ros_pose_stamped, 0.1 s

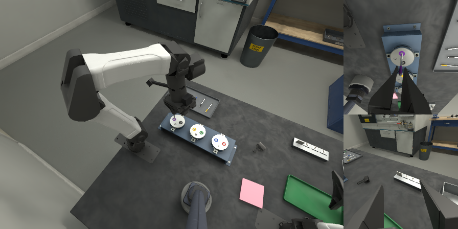R 283 -368 128, 80 53 -27, 58 -80 14, 75. L 221 212 117, -8 -24 -97, 96 -27 -1, 14. Camera -99 36 633, 48 28 -83, 51 -86 0
right_pose: {position: {x: 0.2834, y: -0.3684, z: 0.1277}, orientation: {x: -0.745, y: -0.283, z: -0.589, w: 0.131}}
right_gripper: {position: 0.0750}
left_pose: {position: {x: 0.2208, y: 0.2116, z: 0.1166}, orientation: {x: 0.791, y: 0.598, z: -0.104, w: 0.074}}
left_gripper: {position: 0.0138}

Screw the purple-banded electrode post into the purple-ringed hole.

left_pose: {position: {x: 0.2201, y: 0.2106, z: 0.1164}, orientation: {x: 0.647, y: 0.752, z: -0.086, w: 0.095}}
